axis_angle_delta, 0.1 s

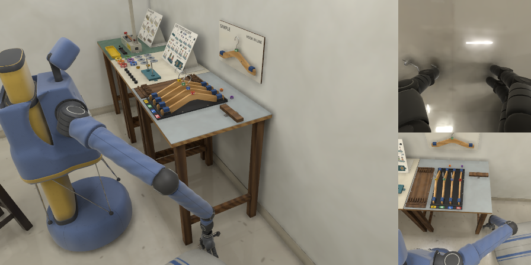R 609 -619 23, -1 -3 -100, 3 -100 3, 110, tips 0 -68 177, 15 65 178, -15 62 179. Base. Camera 151 -1672 1651, 32 78 -54, 91 -40 -4

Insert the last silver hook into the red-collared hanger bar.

position: 0.9 -1.5 -0.1; rotation: 0.98 -0.20 0.09 0.4; gripper: 11.1; thumb: 0.0 0.1 0.0; index: 0.0 0.0 0.0; middle: 0.0 0.6 -0.2
base: 0.0 0.0 -0.1
